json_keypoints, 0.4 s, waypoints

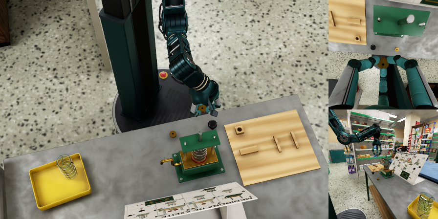R 340 -312 256, 0 -1 -100, -97 -23 1, 21, tips 0 -18 152, 16 10 152, -17 10 152. Base. Camera 599 -1050 1668, -23 42 -88, 90 42 -4
{"arm": {"points": [340.1, -311.7, 375.5, 359.6, -307.5, 255.4, 319.6, -317.2, 255.6], "thumb": [0.0, -18.5, 152.3], "index": [16.5, 9.5, 152.2], "middle": [-16.6, 9.6, 152.0]}, "base": [0.0, 0.0, 0.000]}

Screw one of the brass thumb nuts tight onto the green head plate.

{"arm": {"points": [385.6, -338.1, 381.9, 395.3, -329.7, 261.9, 375.0, -346.7, 262.0], "thumb": [0.0, -5.4, 146.3], "index": [0.7, 0.2, 143.8], "middle": [-0.7, 0.2, 143.7]}}
